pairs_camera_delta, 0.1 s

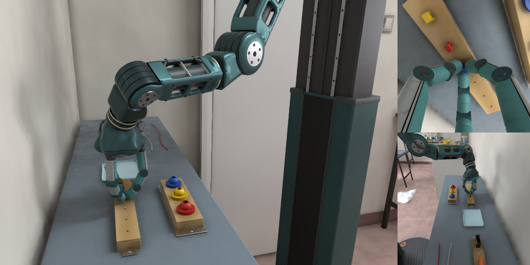R -158 124 667, -1 96 28, 72 20 -67, 6, tips 0 -11 153, 10 6 153, -9 5 153. Camera 347, 1 -96 -28

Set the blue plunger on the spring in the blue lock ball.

position x=+0 y=+0 z=+0 grip=-6 thumb thumb_x=+0 thumb_y=+6 thumb_z=-4 index index_x=-9 index_y=-5 index_z=-7 middle middle_x=+8 middle_y=-4 middle_z=-5
